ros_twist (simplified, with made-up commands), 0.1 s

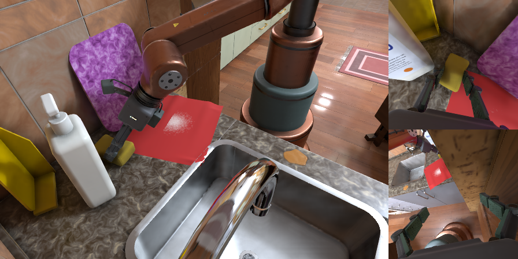R 416 23 1089, 33 57 -75, 78 -61 -13, 138. L 707 490 896, 57 -6 -82, -31 -94 -14, 53. Camera 555 947 1377, -8 -70 -71, -99 15 -4

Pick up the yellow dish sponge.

right_twist: {linear: {x: 0.000, y: 0.000, z: 0.000}, angular: {x: 0.00, y: 0.00, z: 0.00}}
right_gripper: {position: 0.138}
left_twist: {linear: {x: 0.000, y: 0.000, z: 0.000}, angular: {x: 0.00, y: 0.00, z: 0.00}}
left_gripper: {position: 0.052}
